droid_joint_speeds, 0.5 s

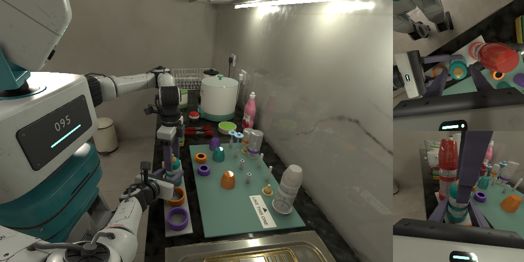R joints 85 9 -125 110 -31 -28 -64, 350 208 57, 20 91 -36, 98 -22 0, 55. L joints 87 55 -82 128 -89 95 -115, 350 207 110, 0 0 -100, 13 99 0, 66. Torso joints 385. Base. Camera 498 -359 589, -9 86 -51, 99 12 3

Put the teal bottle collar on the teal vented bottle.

[0.00, 0.00, 0.00, 0.00, 0.00, 0.00, 0.00, 0.65, -0.04, 0.00, 0.04, 0.00, -0.01, 0.02, 1.77, 0.49, 0.000, 0.000, 0.000, 0.000]
